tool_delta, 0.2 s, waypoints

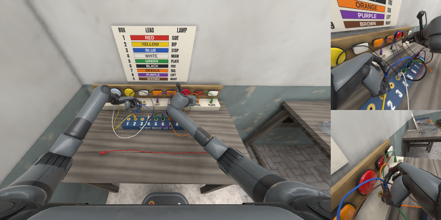R 149 536 568, -14 73 67, 99 10 9, 1, tips 17 35 108, 25 58 109, 6 46 63, -14 43 57. L -171 526 455, 55 74 -40, -50 -10 -86, 0, tips 17 -35 108, 25 -59 109, 6 -45 63, -14 -43 56. Base. Head 0 49. Camera 631, 0 75 66, 100 0 0

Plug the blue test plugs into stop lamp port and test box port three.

R494502508500500501499t505519489i499482487m500500499r500500500 L494500509501500500499t502490496i499511494m500499499r500500499 B500500500 E501500
